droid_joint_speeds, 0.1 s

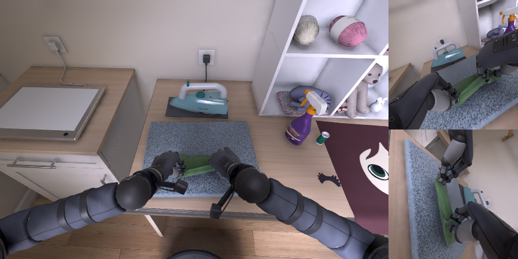R joints 18 34 -54 131 0 -79 16, 422 -97 818, 32 -26 -91, 75 66 7, 0, tips 17 49 120, 24 61 125, 5 55 124, -10 43 56, -22 42 51. L joints 25 41 -66 131 -1 -67 80, 411 40 825, 15 -36 -92, -98 9 -20, 0, tips 18 -45 124, 22 -54 127, 5 -47 126, -13 -47 122, -28 -49 109. Torso joints 671. Base. Head 0 50. Camera 127 0 1378, 64 0 -77, 0 -100 0

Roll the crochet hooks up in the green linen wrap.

[0.05, -0.03, -0.20, -0.03, -0.24, -0.11, 0.09, 1.00, 0.000, 0.000, 0.000, 0.000, 0.000, 0.000, 0.000, 0.000, 0.000, 0.000, 0.000, 0.000, 0.000, 0.000, 0.000, -0.07, 0.00, -0.03, -0.01, -0.14, 0.05, 0.03, 1.00, 0.000, 0.000, 0.000, 0.000, 0.000, 0.000, 0.000, 0.000, 0.000, 0.000, 0.000, 0.000, 0.000, 0.000, 0.000, 0.000, 0.000, 0.000, 0.00, 0.00, 0.00]
